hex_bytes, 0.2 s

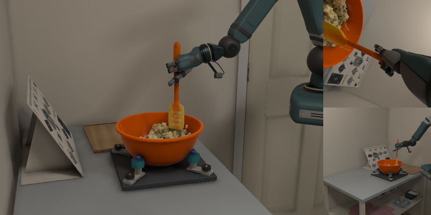R 5 290 1423, -83 35 43, -48 -8 -87, 0, tips 64 96 80, 23 46 56, 5 45 53. Base. Camera 606, 0 28 96, 100 0 0

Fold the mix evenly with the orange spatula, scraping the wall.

84E6427A086B792853FFF800800800800800800800800800800800800
